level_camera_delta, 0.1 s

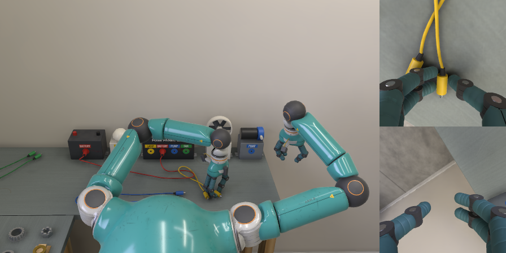R 385 768 1103, 15 95 26, -86 0 52, 32, tips 0 -25 145, 12 24 147, -12 24 146. L 111 888 1050, -1 100 2, 75 -1 67, 14, tips 0 16 146, 12 -15 147, -12 -16 146. Base. Camera 905, 1 50 86, 100 -1 0

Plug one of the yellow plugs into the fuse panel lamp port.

R500500500500500500501t500499500i500501500m500500500 L500500500500500500486t500495500i500505500m500504500 B500500500
